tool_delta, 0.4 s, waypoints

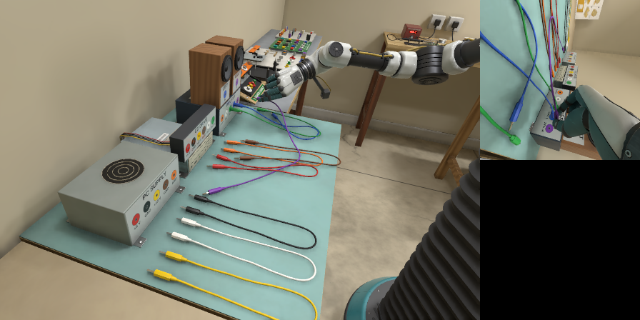R 97 388 880, -80 56 23, -32 -7 -94, 0, tips 14 35 125, 16 57 126, 7 44 64, -10 43 57, -22 42 52. Base. Camera 464, 4 59 81, 100 -6 0

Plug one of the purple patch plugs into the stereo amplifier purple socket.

R492494542500500500499t502511497i502488496m500501499r500500499l500500499 B500500500
